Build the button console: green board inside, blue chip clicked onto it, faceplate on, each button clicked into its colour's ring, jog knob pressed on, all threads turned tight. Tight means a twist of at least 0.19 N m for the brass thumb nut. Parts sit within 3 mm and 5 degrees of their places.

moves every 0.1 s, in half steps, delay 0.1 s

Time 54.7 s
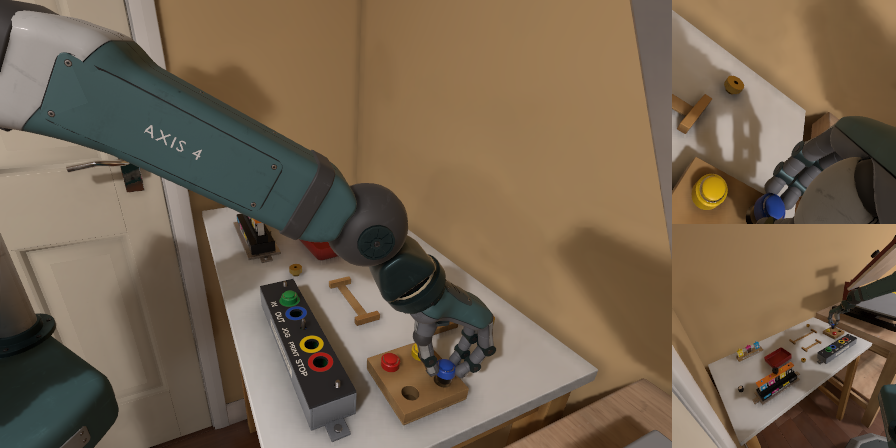C526 R535583336500600500599500517018t515531624i524564625m506563625e428495314

R428454539500490500500
R412480548500486500500
R404494554500484500500t501511497i499494498m500495498
R402496555501484502500t501512497i499493498
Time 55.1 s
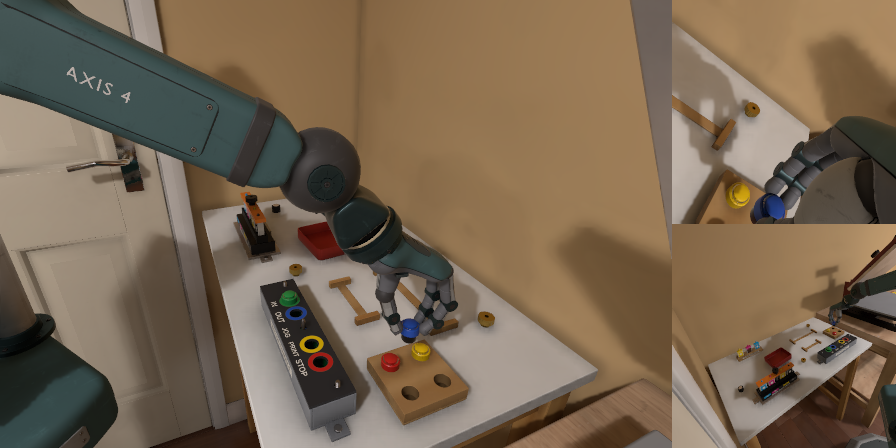C526 R522573343501600500597499524018t515531624i524564626m506563625e414489314

R403498557501482502500m500494498
R403498557501482502500t501513496
R409498554501482502500
R417496549501482502500t502513496
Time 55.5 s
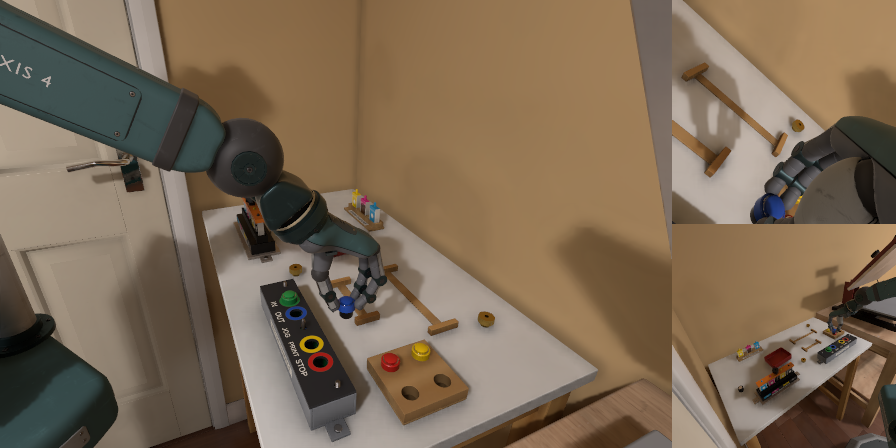C526 R502573354501600500594499535018t515531624i524563625m506563625e400485312

R432498542501484502500
R447498533501488502500
R468500522t501510497i499494498m500495498
Rt501508498i499495498m500496498
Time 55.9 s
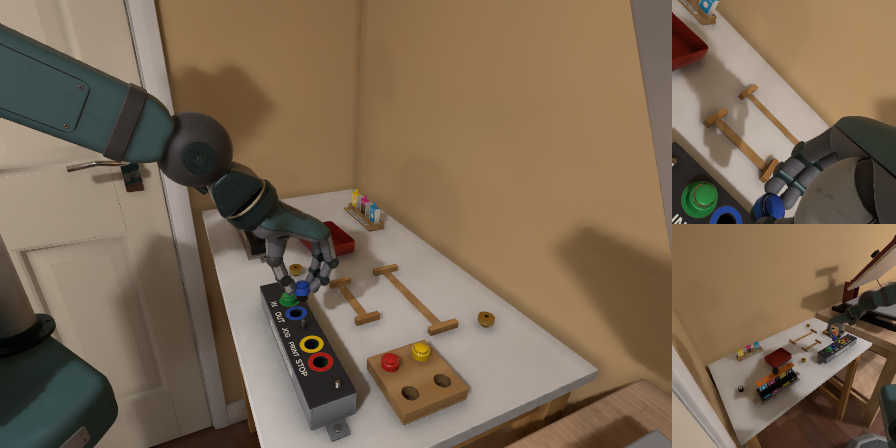C526 R488572362501600500589499545018t515531624i524564625m506563625e391484310

R497500504
Ri499495499
hold
hold
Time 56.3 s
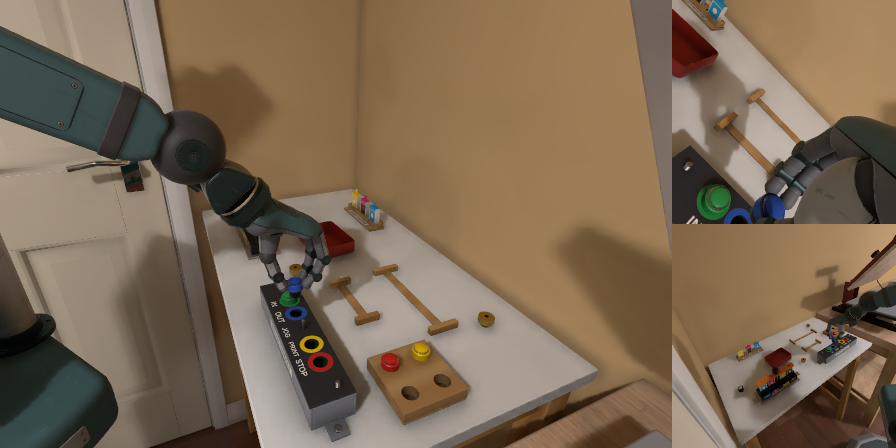C526 R486572363500600500589500546018t515530624i524564625m507563625e391484309

R500508500
R500518500
R500528500
R499532498
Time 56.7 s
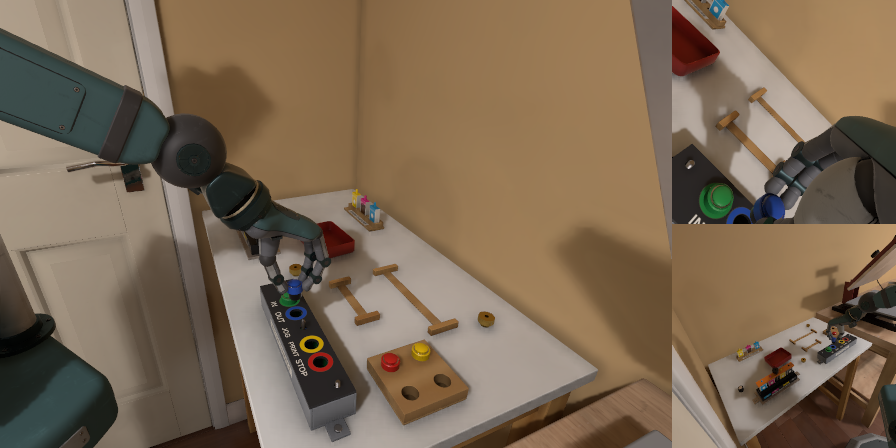C526 R486574363500600500589500546018t515530624i524564626m507563625e391484310

R499534498
R499532498
R502526499
R500518500
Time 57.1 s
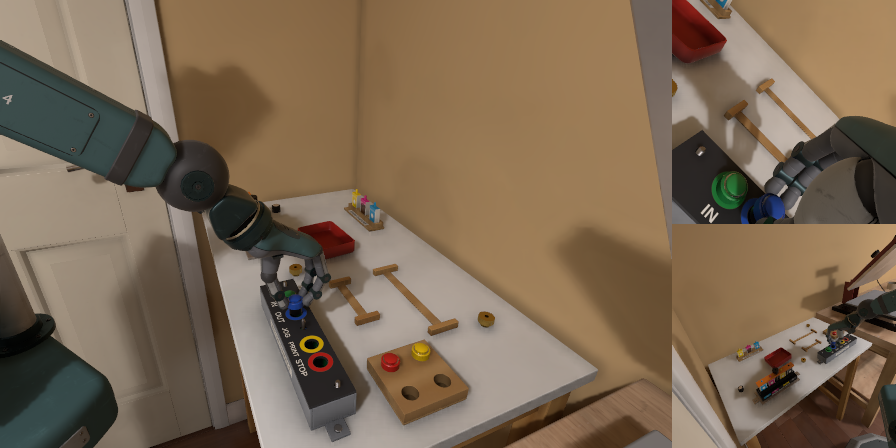C526 R486581363500600500589500546018t515530624i524564626m507563625e394484311

R500510500
hold
R500500500
hold
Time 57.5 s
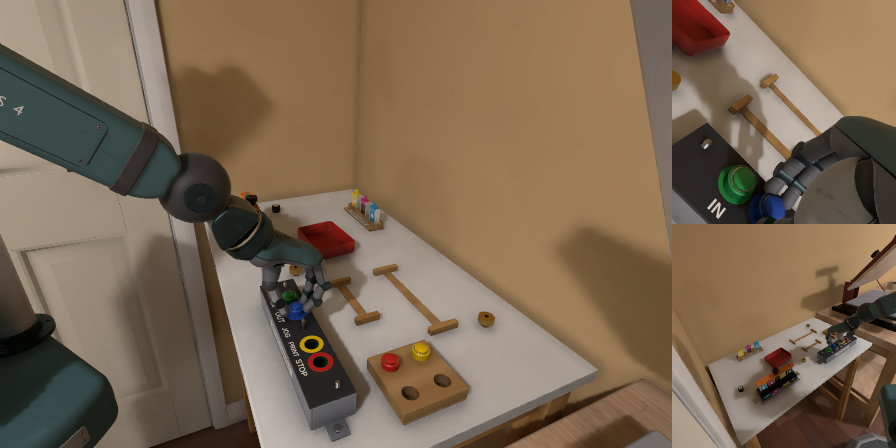C526 R486583363500600500589500546018t515530624i524564626m507563625e396484312

Rt501507498i499496499m500498499
Rt500502500i500499500m500499500
Rt500499500i500501500m500501500
Rt500497500i500503500m500503500
Rt500495500i500505500m500505500
Rt500494500i500506500m500506500
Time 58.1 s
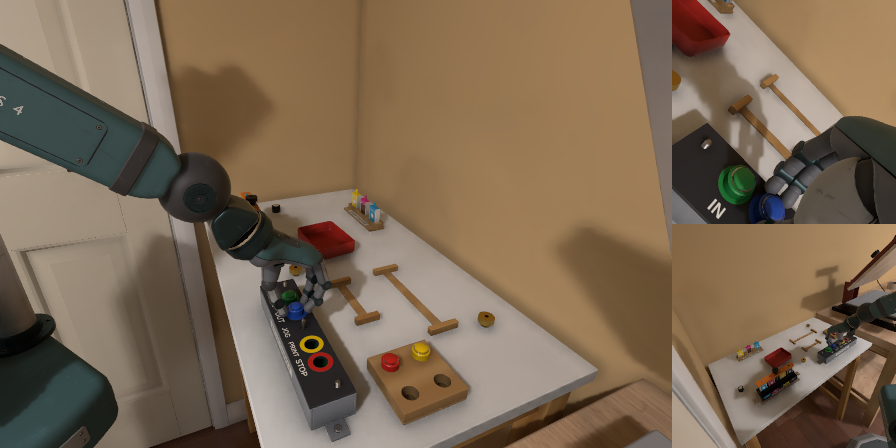C526 R486583363500600500589500546023t515528624i524566626m507565625e396484312

R500496500t500496500i500504500m500504500
R500482500
R503470501
R523476508i500499500
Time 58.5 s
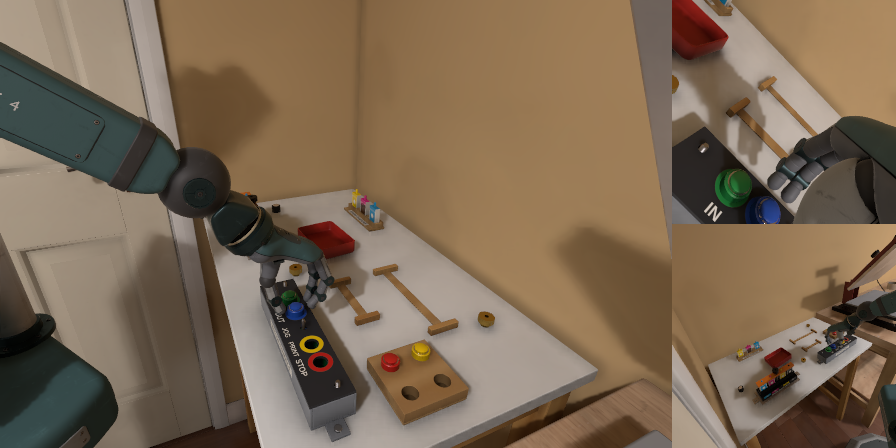C526 R486581363500600500589500546032t515523624i524570626m507570625e395484311

R543490516
R537508514
R516518505500500500500
R500524500
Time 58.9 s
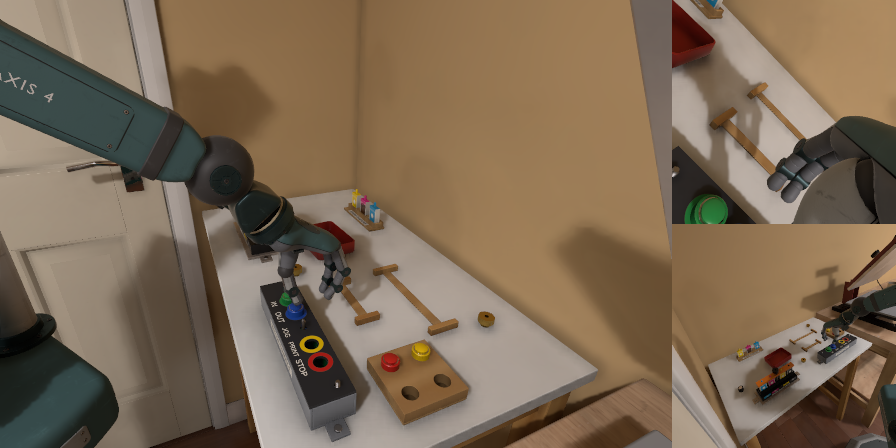C526 R493580366500600500589500545032t515523624i524569626m507570625e399485314

R499530498t500501500
R499532498
hold
R499530498
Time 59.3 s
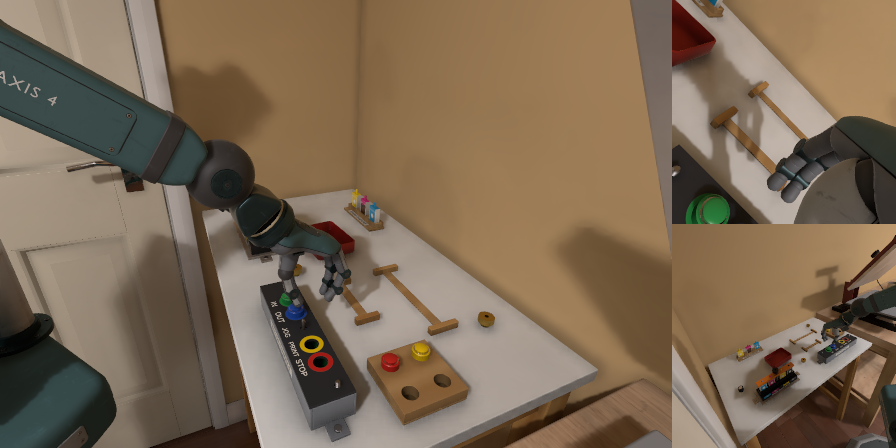C526 R493580366500600500589500545031t514524624i524569626m507570625e401485314

hold
R501526497
R501510497t502500501
R504490495
R525470487501504497500t502500501
